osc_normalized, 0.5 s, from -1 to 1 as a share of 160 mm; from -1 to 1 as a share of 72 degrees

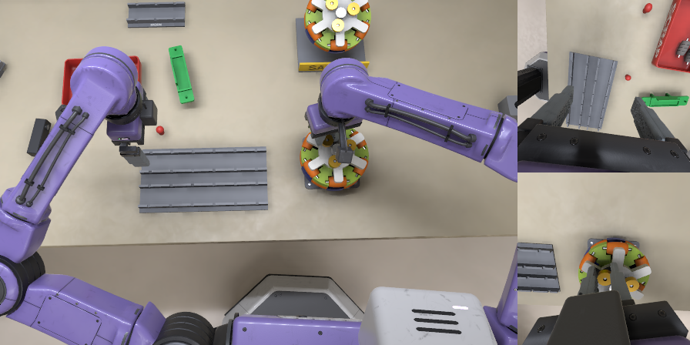R 484 10 97, 0 1 -100, 31 -95 0, 24. L 437 362 177, 0 0 -100, 100 8 0, 94. Base. Camera 142 132 963, 29 1 -96, 5 -100 0

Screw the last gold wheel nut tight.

[0.004, 0.001, -0.002, -0.003, 0.000, 0.028, 0.20, 0.000, 0.000, 0.000, 0.000, 0.000, 0.000, -1.00, 0.000, 0.000, 0.000]
